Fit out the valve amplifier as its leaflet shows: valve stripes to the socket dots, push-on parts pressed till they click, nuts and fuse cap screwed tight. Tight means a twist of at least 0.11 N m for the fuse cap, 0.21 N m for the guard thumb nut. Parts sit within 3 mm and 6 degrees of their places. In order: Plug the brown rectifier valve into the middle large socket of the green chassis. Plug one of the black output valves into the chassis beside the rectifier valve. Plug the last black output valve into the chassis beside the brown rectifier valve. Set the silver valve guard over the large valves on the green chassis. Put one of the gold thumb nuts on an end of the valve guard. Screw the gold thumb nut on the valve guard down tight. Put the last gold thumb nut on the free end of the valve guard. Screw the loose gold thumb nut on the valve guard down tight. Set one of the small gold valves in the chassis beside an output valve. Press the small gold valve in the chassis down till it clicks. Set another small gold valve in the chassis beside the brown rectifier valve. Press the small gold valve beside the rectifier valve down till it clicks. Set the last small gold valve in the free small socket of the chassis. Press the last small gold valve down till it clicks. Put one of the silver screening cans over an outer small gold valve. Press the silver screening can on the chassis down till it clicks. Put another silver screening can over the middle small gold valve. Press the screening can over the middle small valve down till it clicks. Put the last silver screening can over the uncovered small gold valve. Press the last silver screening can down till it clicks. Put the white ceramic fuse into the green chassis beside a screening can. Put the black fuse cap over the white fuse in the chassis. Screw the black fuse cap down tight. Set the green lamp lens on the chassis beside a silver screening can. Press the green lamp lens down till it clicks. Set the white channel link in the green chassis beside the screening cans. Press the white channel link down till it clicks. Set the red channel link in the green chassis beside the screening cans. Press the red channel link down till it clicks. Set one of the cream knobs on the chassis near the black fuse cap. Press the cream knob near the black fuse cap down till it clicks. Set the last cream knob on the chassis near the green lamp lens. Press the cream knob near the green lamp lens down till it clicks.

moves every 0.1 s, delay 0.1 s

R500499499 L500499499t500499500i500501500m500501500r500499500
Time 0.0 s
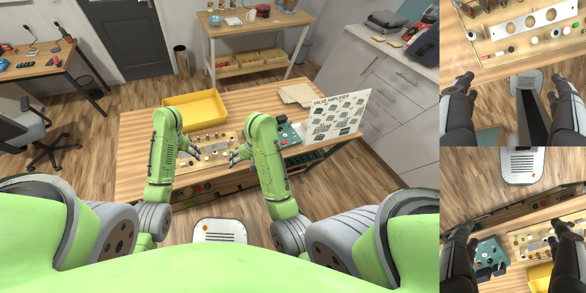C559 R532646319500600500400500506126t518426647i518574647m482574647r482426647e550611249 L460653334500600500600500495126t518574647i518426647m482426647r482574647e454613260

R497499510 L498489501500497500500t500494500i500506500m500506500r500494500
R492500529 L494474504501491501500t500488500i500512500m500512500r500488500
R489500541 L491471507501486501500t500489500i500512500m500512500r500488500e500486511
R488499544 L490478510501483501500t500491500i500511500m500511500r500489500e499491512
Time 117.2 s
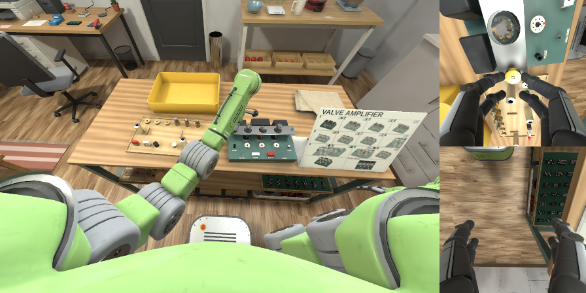C559 R652651272500600500502500600126t518426647i518574647m482574647r482426647e581614252 L516640365483599503481500402024t519520647i518480647m482481647r482519647e486600301

Lt500493498i500510497m500508498r500493498
L499499499500501500500t500481492i500527488m500523489r500477489
L499499500500508500500t500471486i500540477m500534479r500466479
L499499501500515500500t500471485i500540476m500529481r500470481
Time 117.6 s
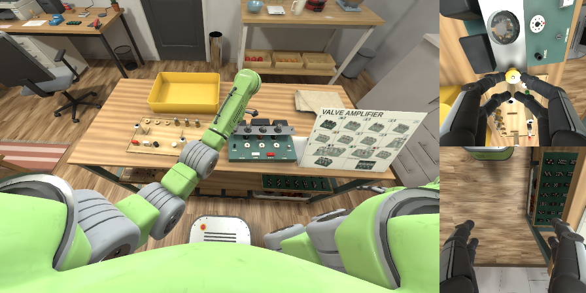C559 R652651272500600500502500600126t518426647i518574647m482574647r482426647e581614252 L516640365483599503479499402021t519518647i518482647m482494642r482506642e486600301

L500499501501518500500t499472487i500538479m500523487r500477487
L500498501501519500500t499474488i500537480m500521489r500479489
L500498502500519500500i500536480m500520489r500480489
L501499502500518500500t498476489i500535482m500519490r500481490
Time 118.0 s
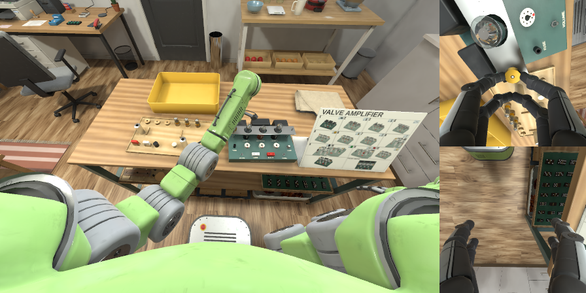C559 R652651272500600500502500600126t518426647i518574647m482574647r482426647e581614252 L517640366484598508454500411021t520518646i518481647m482495642r482505642e486601300

L502499499500512499500t499477490i501533483m500517490r500482490
Lt500479491i501531485m500516492r500484492e499488497
Lt500480491i501529485m500515492r500485492e500487498
Lt500481492i501528487m500513493r500487493e500488499
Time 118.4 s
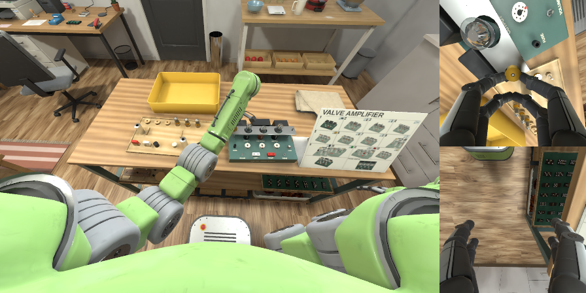C559 R652651272500600500502500600126t518426647i518574647m482574647r482426647e582614252 L517640367485598510443500418019t519517646i518482647m482495642r482505642e485601299

Lt499482492i501527487
Li501527487
Lt500486494i501521491m500510495r500490495
Lt500495499i500507498m500503499r500497499
Lt501500500i500499500m500499500r500501500
L502499497t500501500i500499500m500499500r500501500
Lt500501500i500499500m500498500r500502500
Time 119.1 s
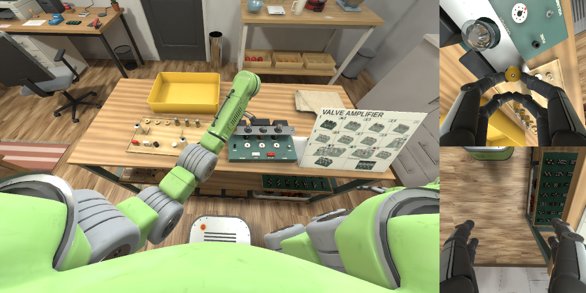C559 R652651272500600500502500600126t518426647i518574647m482574647r482426647e582614252 L517640367486598510443500418023t519519647i518480648m482493643r482507643e485601299

Lt500501500i500499500m500498500r500502500
Lt500505499i500496499m500492501r500508501
Lt500509499i500492499m500485502r500515502
Lt500509499i500494499m500484503r500515503
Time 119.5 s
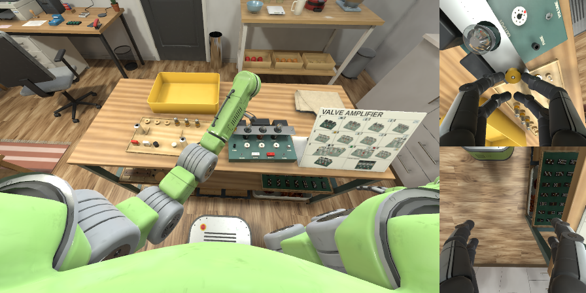C559 R652651272500600500502500600126t518426647i518574647m482574647r482426647e581614252 L517640367486598510442500418029t519523647i518478647m482489643r482511643e485601299

Lt500503500r500512503
Lm500493502r500507502
Lm500496501
Lr500502500
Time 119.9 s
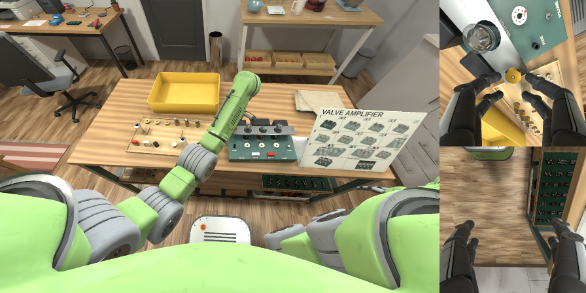C559 R652651272500600500502500600126t518426647i518574647m482574647r482426647e581614252 L517640367486599510443500418039t519528646i518473646m482474646r482526647e485601299

hold
L499499499
L499497499
L499494499
L499488499
L499483499
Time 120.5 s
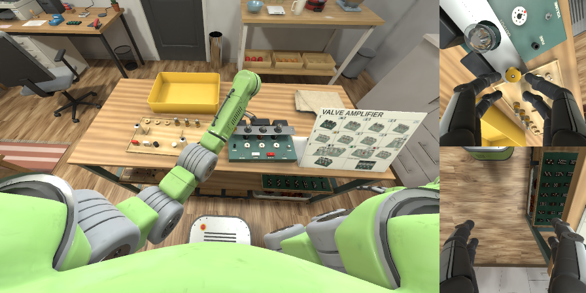C559 R652651272500600500502500600126t518426647i518574647m482574647r482426647e581614252 L517639367486599510443500418039t519528647i518473646m482473647r482527647e485600299

L499480499
L498479499500502500500
L497486498498508500500
L496494497497514501500
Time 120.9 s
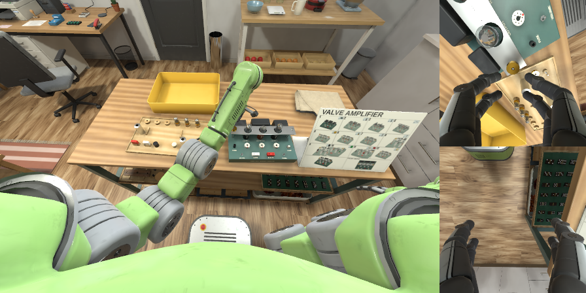C559 R652651272500600500502500600126t518426647i518574647m482574647r482426647e581614252 L517632367486599510442500419039t519527647i518473646m482473647r482527647e485595300

L495499497496517501500
L495500497496518500500
L495500496496519500500
L494499496496519500500
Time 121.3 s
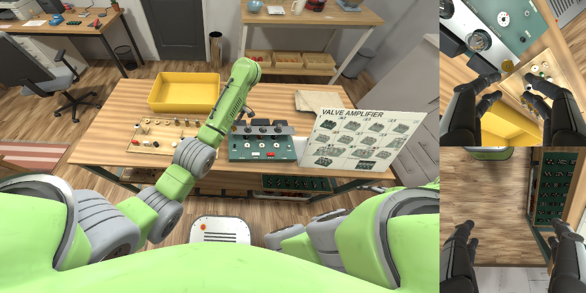C559 R652651272500600500502500600126t518426647i518574647m482574647r482426647e581614252 L516630366488599508424496435039t519527647i518473646m482473647r482527647e484593299

L494499497497518500500
L495499497497518499500
L495499496497518499500
L495499497497518500500
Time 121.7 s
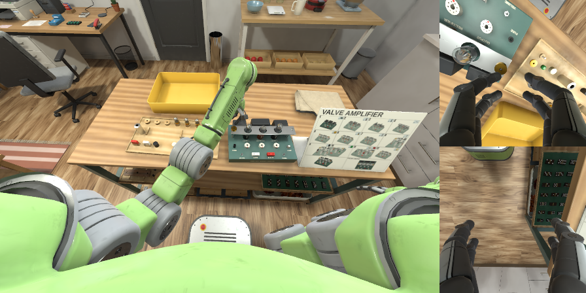C559 R652651272500600500502500600126t518426647i518574647m482574647r482426647e581614252 L514630365490599506409493459039t519527647i518473646m482473647r482527647e482592298

L495500497497518500500
L495499497497518499500
L494499496497518499500
L495499496497518499500
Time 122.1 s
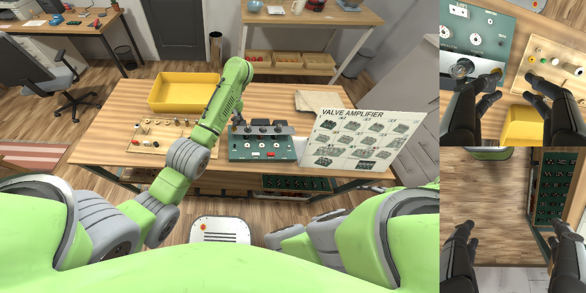C559 R652651272500600500502500600126t518426647i518574647m482574647r482426647e581614252 L512630364492600504401493486039t519527647i518473646m482473647r482527647e480590297

L495500496497518500500
L495499497498518500500
L495499497498518499500
L495499497498518499500
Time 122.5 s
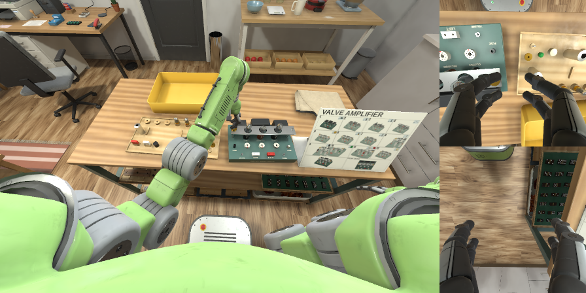C559 R652651272500600500502500600126t518426647i518574647m482574647r482426647e581614252 L510630363494600502401493514039t519527647i518473646m482473647r482527647e478589296

L494500497498519499500
L494500497498519498500
L495499496498518498500
L495499496498518499500
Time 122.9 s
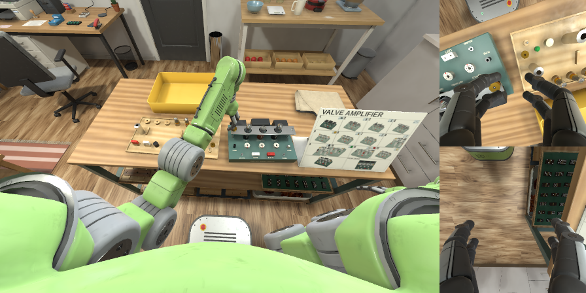C559 R652651272500600500502500600126t518426647i518574647m482574647r482426647e581614252 L508630362496600501409496541039t519527647i518473646m482473647r482527647e476588295

L495500496498518499500
L495499497498518498500
L495499497498518498500e497500500
L495499497499518498500e497502500
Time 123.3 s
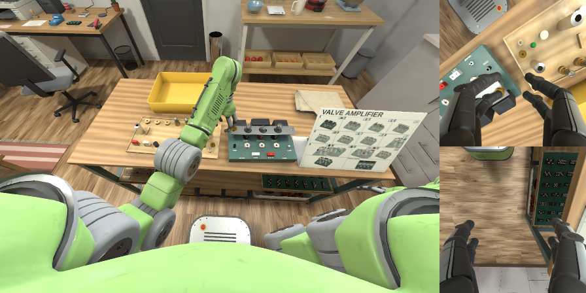C559 R652651272500600500502500600126t518426647i518574647m482574647r482426647e581614252 L507630361498600498424500564039t519527647i518473646m482473647r482527647e474586294

L495500497499518498500e498503500
L495499496499519498500e497501500
L494500496499519498500e497500500
L494499497499518498500e498501501
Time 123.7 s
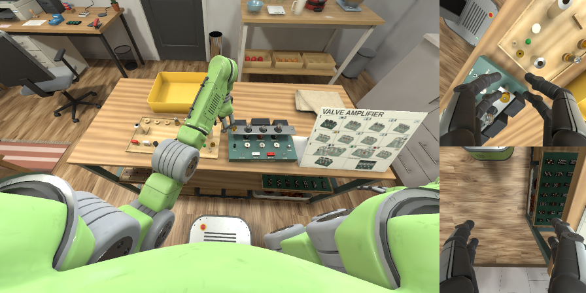C559 R652651272500600500502500600126t518426647i518574647m482574647r482426647e582614252 L505630359500600497445503583039t519527647i518473646m482473647r482527647e473586294

L495500497499518498500e498501501
L495502497499518498500e498500500
L495502496499518498500e497502500
L495503496499518498500e497503499
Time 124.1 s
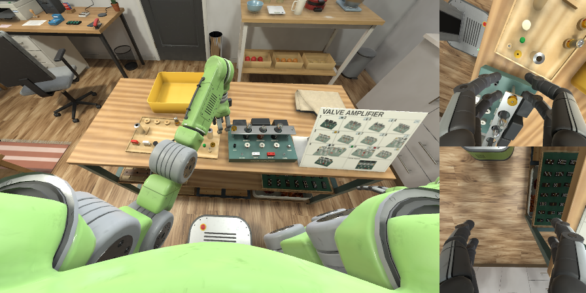C559 R652651272500600500502500600126t518426647i518574647m482574647r482426647e582614252 L503630359502600495470506595039t519527647i518473646m482473647r482527647e472587293

L495503497499518497500
L495504497500519497500
L495505497500518497500e497506499
L495506496499518497500e497506500
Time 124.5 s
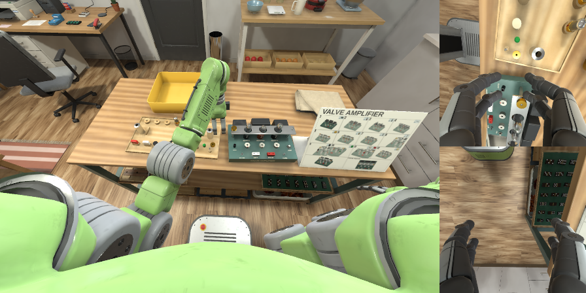C559 R652651272500600500502500600126t518426647i518574647m482574647r482426647e582614252 L502632357504600493498507600039t519527647i518473646m482473647r482527647e470587293

L495507496500518497500
L495507497500518497500
L494508497500518497500
L495508497500518497500
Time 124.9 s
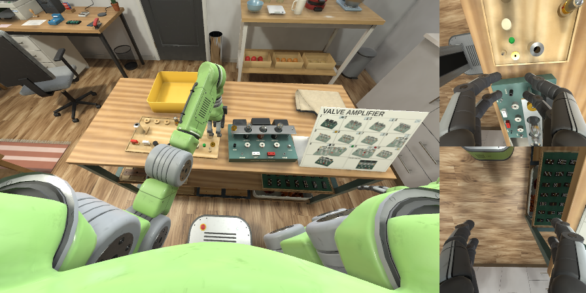C559 R652650272500600500502500600126t518426647i518574647m482574647r482426647e582613252 L500634356506599490525508597039t519527647i518473646m482473647r482527647e469589292

L495510496500519497500
L495511496501519496500
L495511497501518496500
L494514497501518497500
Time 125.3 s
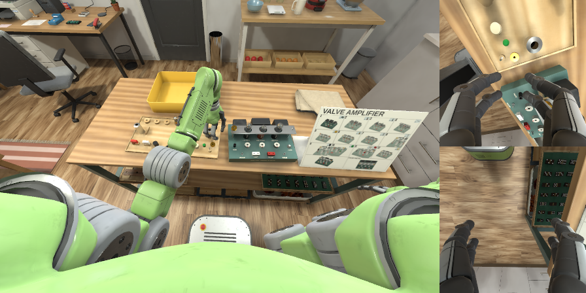C559 R652650272500600500502500600126t518426647i518574647m482574647r482426647e582613252 L498639355508599489551505586039t519527647i518473646m482473647r482527647e467590291

L495519497501518497500
L496522496500516496500
L497515497500510497500
L498505499
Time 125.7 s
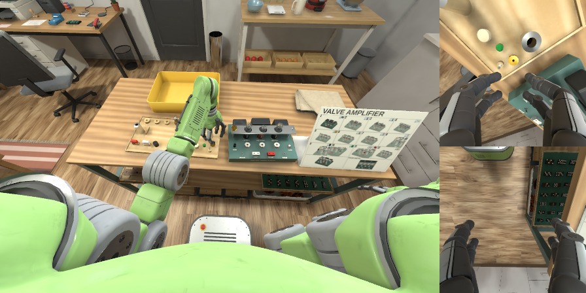C559 R652650273500600500502500600126t518426647i518574647m482574647r482426647e582613253 L497647354510599486572502569039t519527647i518473646m482473647r482527647e466593290

hold
hold
L498516499500503500500
L497530498500505499500
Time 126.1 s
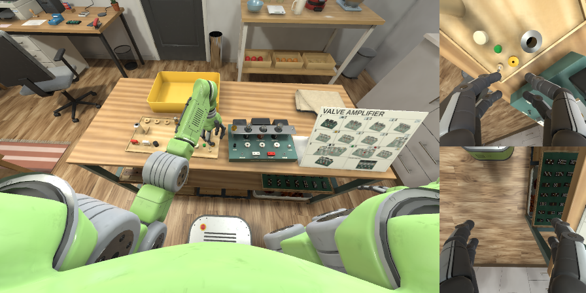C559 R652650273500600500502500600126t518426647i518574647m482574647r482426647e582613253 L496648354511598486574501567039t519527647i518473646m482473647r482527647e465594289

Re500499500 L498523498e499520499
L499507499501501499500
hold
hold
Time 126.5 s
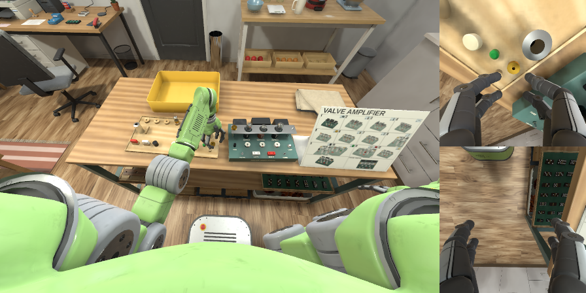C559 R652649273500600500502500600126t518426647i518574647m482574647r482426647e582612252 L496656354511598486578500563039t519527647i518473646m482473647r482527647e465599289

hold
hold
L499510500
L500519500500501500500
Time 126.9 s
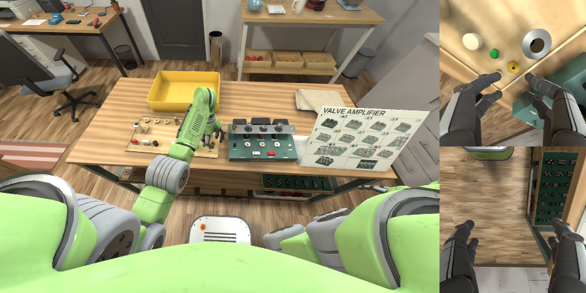C559 R652649273500600500502500600126t518426647i518574647m482574647r482426647e582612253 L496656354511598486578500563039t519527647i518473646m482473647r482527647e465599289

L500518500
L499511499501500500500
L499507499
L499505499
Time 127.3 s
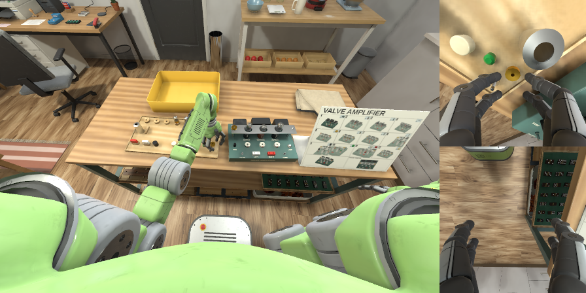C559 R652649272500600500502500600126t518426647i518574647m482574647r482426647e582612252 L496663354511598486578500563039t519527647i518473646m482473647r482527647e465603289

L499503499
hold
hold
hold
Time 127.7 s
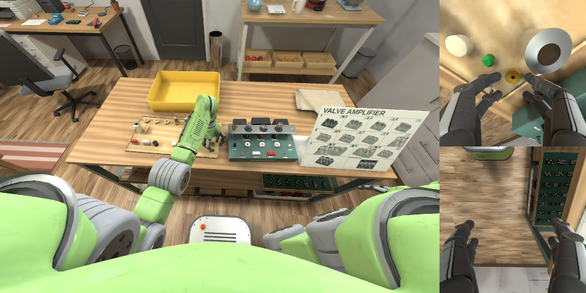C559 R652649273500600500502500600126t518426647i518574647m482574647r482426647e582612252 L496665354511599487578500563039t519527647i518473646m482473647r482527647e465604289

Lt500495500i500505500m500505500r500495500
Lt500490500i500510500
Lt500493500i500510500m500505500
Lt500495500i500505500m500505500r500495500
Lt499500500i500501500m500505500r500495500
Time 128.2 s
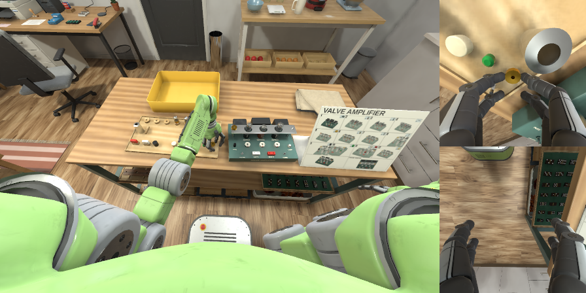C559 R652649273500600500502500600126t518426647i518574647m482574647r482426647e582612252 L496664354511599487578500563024t519520647i518480647m482478647r482522646e465604289

Lt500499500i500501500m500502500r500498500
Lt500494498i500509497m500506498r500494498
Lt500489496i500516494m500513495r500488495
Lt500485494i500521491m500518492r500483492
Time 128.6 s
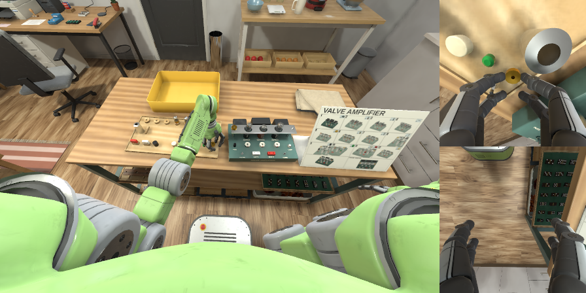C559 R652649273500600500502500600126t518426647i518574647m482574647r482426647e582612252 L496664354511599487578500563022t518519647i518481647m482483646r482517646e465604289

Li500520492m500513494r500487494
Lt500485495i500521492m500508497r500492497
Lt500486495i500520493m500504499r500495499
Li500519493r500496499
Lt500488496i500518494m500502500r500498500
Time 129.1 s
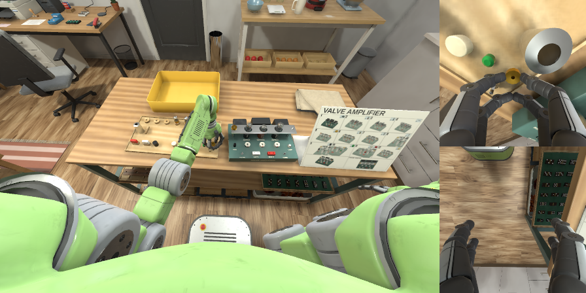C559 R652649273500600500502500600126t518426647i518574647m482574647r482426647e582612252 L496665354511598487578500563020t518518646i518482646m482494642r482506641e465604289

L499497499t500490496i500516494m500501500r500500501
L499492499t500491497i500514496m500499501r500502501
L499484499t500492497i500512496m500497501r500503501
L499475499t500493498i500510497m500496501r500504501
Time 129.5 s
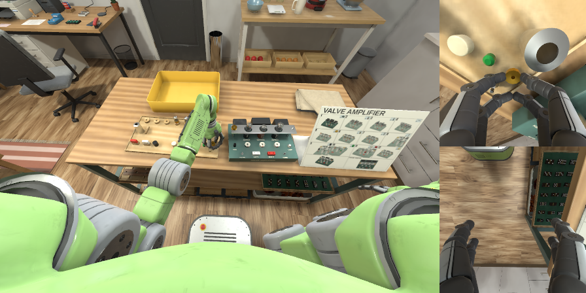C559 R652649272500600500502500600126t518426647i518574647m482574647r482426647e582612252 L496663354511598487578500563021t518518647i518482646m482493643r482508643e465603289

L501466499500499500500t500494498i500509497m500495501r500504501
L503461497m500496501r500504501
L510460493500495501500r500502501
L519462487500491501500t500492498i499511497m500501500r500499500
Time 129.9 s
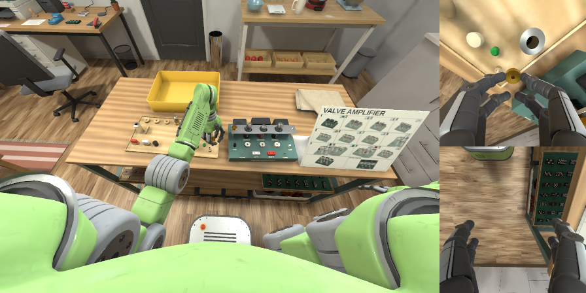C559 R652649272500600500502500600126t518426647i518574647m482574647r482426647e582612252 L497650353511599487577500563022t518519647i518481647m482489644r482512644e465597289

L527471482500488500500t500491497i499513496m500504499r500496499
L532484479499485500500i499514495
L534494479499483500500i499513496m500502499r500498499
L534498479500483500500t500493497i499510496m500498500r500502500
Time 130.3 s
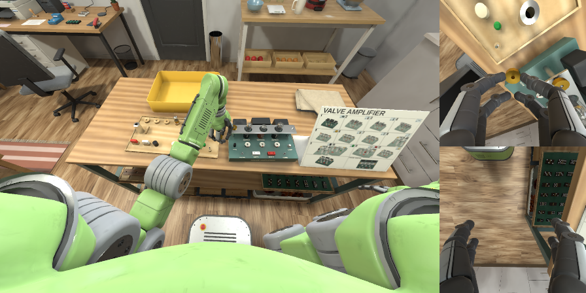C559 R652649273500600500502500600126t518426647i518574647m482574647r482426647e582612253 L508638347512599490565500576021t518519647i518481647m482491643r482510643e469594285

L526499483500487499500t500494498i499508497m500496501r500504501
L512500491t500495498i499507498m500495502r500505502
L502499497t500494498i499509497m500498501r500502501
Lt500491497i499513496m500503499r500497499
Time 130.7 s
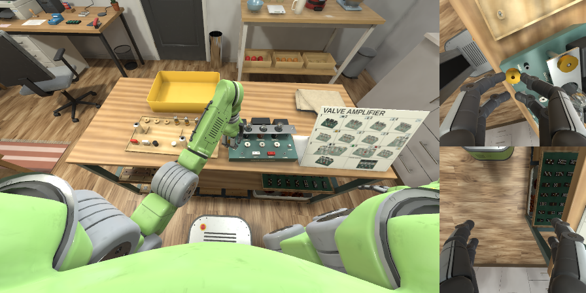C559 R652649273500600500502500600126t518426647i518574647m482574647r482426647e581612253 L519637340514599492550500587022t518519647i518481647m482488644r482512644e471597282

Li499514495m500505498r500495498
Lt500490497i499515495m500505498r500495498 B500497500
Li499514496 B500488500
Lt500491497i499512496m500500501r500500501 B499475499
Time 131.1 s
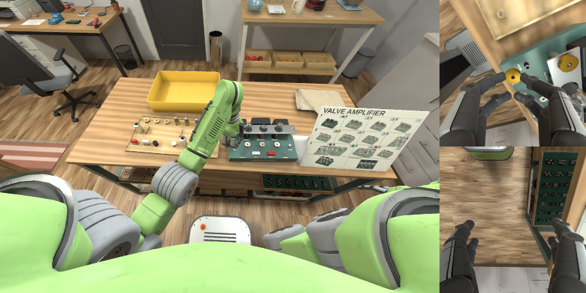C559 R652649273500600500502500600126t518426647i518574647m482574647r482426647e582612252 L519637340515599492550500587021t518518647i518481647m482491643r482509643e472597282

Lt500492497i499511496m500498501r500502501 B498463499
Lt500494498i499509497m500496502r500504502 B498455498
Lt500495499i499507498m500495502r500505502 B499450498
Lt500496499i499506498m500494502r500506502 B499449498
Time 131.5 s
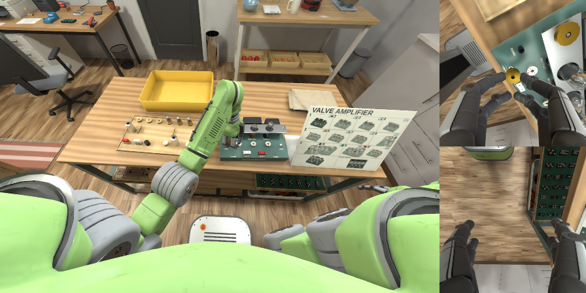C559 R652649272500600500502500600126t518426647i518574647m482574647r482426647e583612252 L519637340515599492550500587021t518518647i518481647m482490644r482510644e473597282

Li499506498 B498453499
Lt500496499i499505499m500496501r500504501 B498460499
Li499505499 B499470499
Lt500495498i499506498m500500499r500500499 B500482499
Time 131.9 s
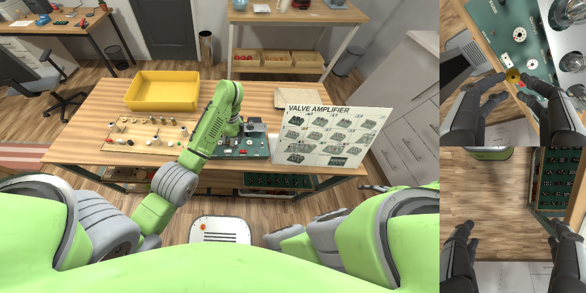C559 R651650273500600500502500600126t518426647i518574647m482574647r482426647e580612252 L518637340514599492550500587022t518519647i518481647m482485645r482515646e470597282

Li499508497m500502499r500498499
Li499508497
Lt500493498i499510497m500504499r500496499
Lt500490497i499514496m500507498r500493498
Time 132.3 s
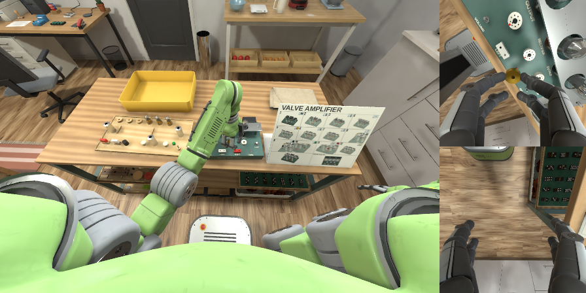C559 R651649273500600500502500600126t518426647i518574647m482574647r482426647e580612253 L518637340514599492550500587022t518519647i518481647m482485645r482515645e470597282

Li498514495
Lt500491497i498513496m500503499r500497499
Lt500493498i498510497m500498501r500502501
Lt500495498i498508498m500495502r500505502
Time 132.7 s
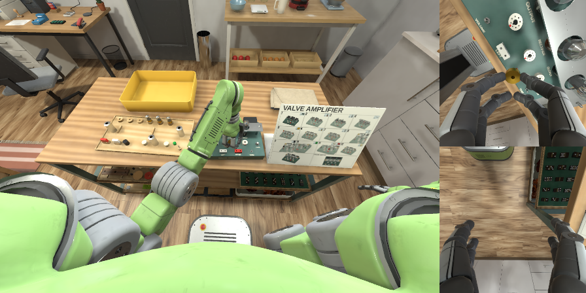C559 R652649273500600500502500600126t518426647i518574647m482574647r482426647e582612253 L519637340514599492550500587021t518518647i518481647m482491643r482509643e471597282

Lt500496498i498507498m500494502r500506502
Li498506498r500505501
L502494502t500496499i498505498m500496501
L510480509500499500500t500494499i498508498m500501500r500499500
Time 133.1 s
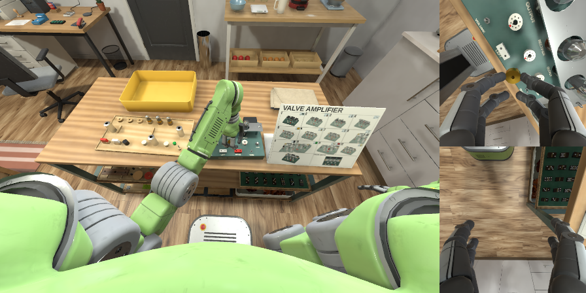C559 R652649273500600500502500600126t518426647i518574647m482574647r482426647e582612252 L519637340515599492550500587022t518519647i518481647m482486645r482514645e472597282

L518471518t500491497i498513495m500506498r500494498
L526473527500498500500t500490496i498514495m500508497r500493497
L532479531500497500500t500492497i498512496m500504499r500496499
L536483531501496499500t500494498i498510497m500499501r500501501
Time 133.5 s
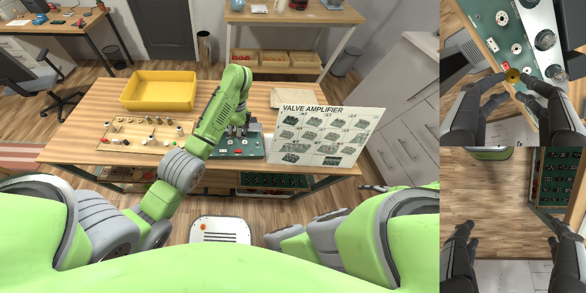C559 R652649273500600500502500600126t518426647i518574647m482574647r482426647e582612253 L526628348514599491549501587021t518518647i518481647m482490644r482511644e478589291

L540488528501494499500t500495498i498509497m500496501r500504501
L544496521501492499500t500496499i498507498m500495502r500504502
L543506517502492499500i498506498m500496501r500504501
L537517516502494498500t500495498i498508497m500498500r500501500
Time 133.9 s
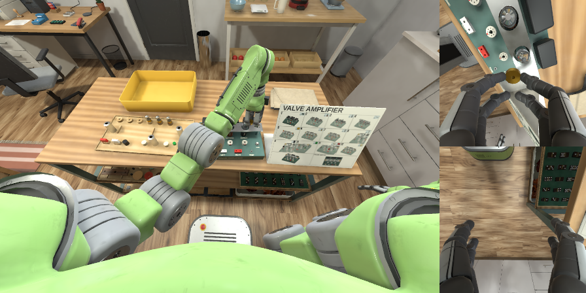C559 R652649272500600500502500600126t518426647i518574647m482574647r482426647e581612252 L544624359514599491541502591022t518519647i518481647m482488645r482513644e491582304

L526519513502496498500t500494498i498508498
L512511507i498508498m500501500
Lt500492497i498511496m500504499r500497499
L499500499t500491497i498513496m500505499r500495499
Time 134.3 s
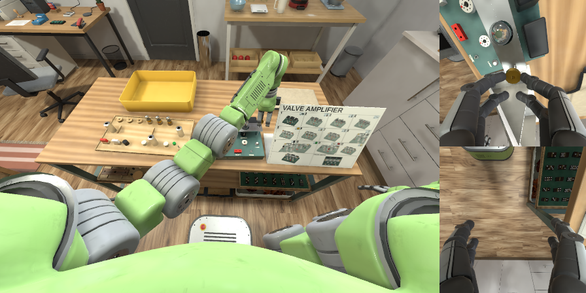C559 R651649272500600500502500600126t518426647i518574647m482574647r482426647e581612252 L556630365515599493536501593022t518519647i518481647m482486645r482514645e499581309

Li498513496r500496499
Li498512496m500502499
Lt500493498i498510497m500499500r500501500
Lt500494498i498508497m500497501r500503501
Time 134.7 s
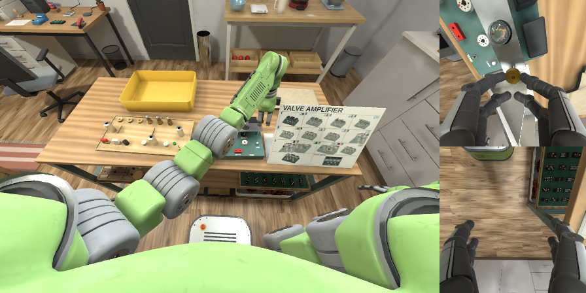C559 R652649272500600500502500600126t518426647i518574647m482574647r482426647e581612252 L556630365516599494536500593021t518519647i518481647m482491644r482510644e499581309

L499499499t500495498i498507497m500496501r500504501
Li498507498m500496501r500504501
Li498508498m500498501r500502501
Lt500492498i498511497m500502500r500498500
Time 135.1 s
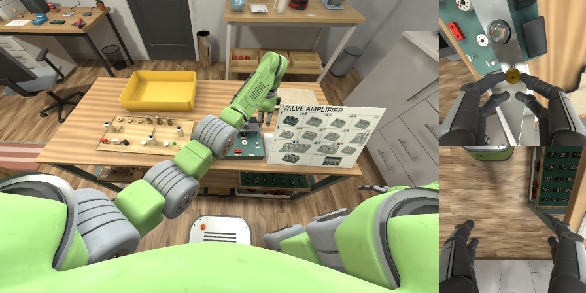C559 R651649272500600500502500600126t518426647i518574647m482574647r482426647e581612252 L556630365516599494536500593022t518519647i518481647m482487645r482513644e499582309

Lt500490497i498515495m500507498r500493498
Li498515495m500506498r500494498
L499505500499499500500t500492497i497512496m500502499r500498499
L500511501t500494498i497509497m500497501r500503501
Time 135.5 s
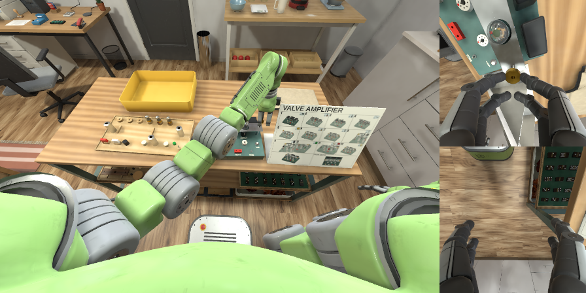C559 R651649272500600500502500600126t518426647i518574647m482574647r482426647e581612252 L556630365516599494536500593021t518518647i518481647m482491644r482509643e499582309

L500511500499499500500t500495499i497508498m500494502r500506502
L499507499t500496499i498506498m500494502r500506502
L498505499i498505499m500495502r500505502
L498505499t500496499i498505499m500496501r500504501
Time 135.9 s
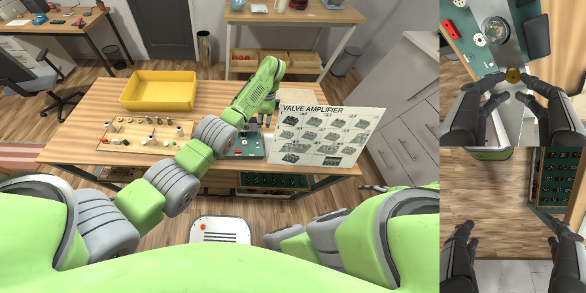C559 R651649272500600500502500600126t518426647i518574647m482574647r482426647e581612252 L556635366516598493534501594022t518519647i518481647m482487645r482513645e499583310

L499503499i499505499
L499503498t500497499i499505498
Li499505498
Li499506498
